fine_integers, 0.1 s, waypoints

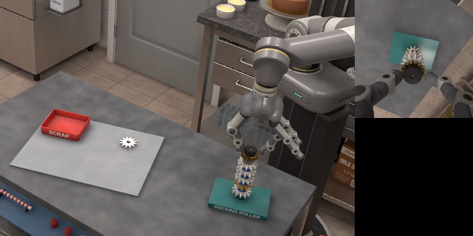R 518 228 207, 0 0 -100, -72 70 0, 39, tips 0 -32 176, 30 125 157, 0 30 178, -30 125 157. Camera 1533 1015 1154, -56 -60 -57, -78 62 10
51765,22773,20722,-12224,28903,-54,3859,0,-3203,17601,3034,12457,15698,0,2986,17832,-3034,12490,15660

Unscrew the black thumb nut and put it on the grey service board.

51759,22621,20677,-12389,28821,-37,3814,0,-3072,17591,3034,12546,15708,0,2932,17822,-3034,12561,15666
